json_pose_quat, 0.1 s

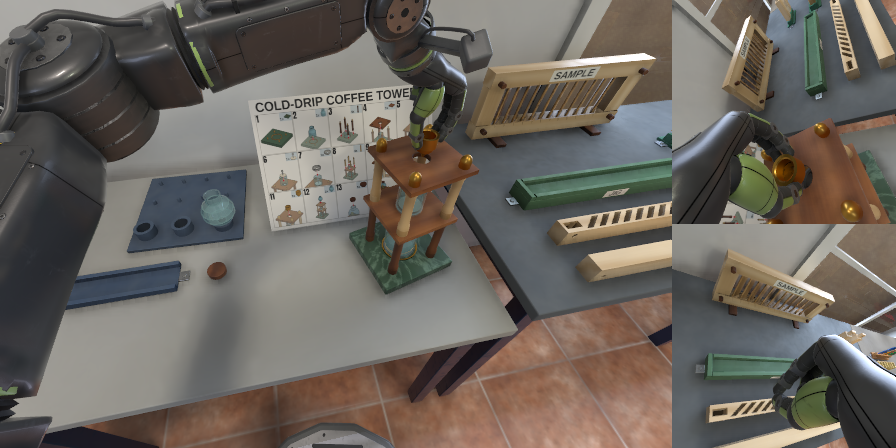R 522 -481 1094, -1 0 -100, 94 -35 -1, 0, tips 14 41 123, 18 53 125, 7 44 68, -10 41 61, -22 40 55. L 526 -136 1030, 2 1 -100, -60 80 -1, 28, tips 15 -25 124, 24 -68 125, 6 -69 126, -10 -43 56, -22 -42 51. Base. Camera 101 -1 1304, 66 2 -75, 2 -100 0
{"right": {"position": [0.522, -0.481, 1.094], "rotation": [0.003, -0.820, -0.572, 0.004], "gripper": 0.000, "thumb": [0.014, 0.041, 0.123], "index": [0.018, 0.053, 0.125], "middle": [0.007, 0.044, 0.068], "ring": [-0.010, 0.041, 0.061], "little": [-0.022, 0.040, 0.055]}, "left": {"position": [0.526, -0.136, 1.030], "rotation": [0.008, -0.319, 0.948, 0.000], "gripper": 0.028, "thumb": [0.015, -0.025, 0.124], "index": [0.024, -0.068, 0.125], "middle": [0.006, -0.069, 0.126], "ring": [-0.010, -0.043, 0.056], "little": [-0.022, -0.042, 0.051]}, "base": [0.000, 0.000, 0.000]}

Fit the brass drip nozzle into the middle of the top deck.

{"right": {"position": [0.521, -0.481, 1.094], "rotation": [0.002, -0.820, -0.572, 0.004], "thumb": [0.015, 0.044, 0.122], "index": [0.018, 0.050, 0.125], "middle": [0.007, 0.044, 0.069], "ring": [-0.010, 0.042, 0.061], "little": [-0.021, 0.040, 0.055]}, "left": {"position": [0.526, -0.136, 1.019], "gripper": 0.013, "thumb": [0.016, -0.043, 0.119], "index": [0.023, -0.061, 0.123], "middle": [0.006, -0.058, 0.122]}}
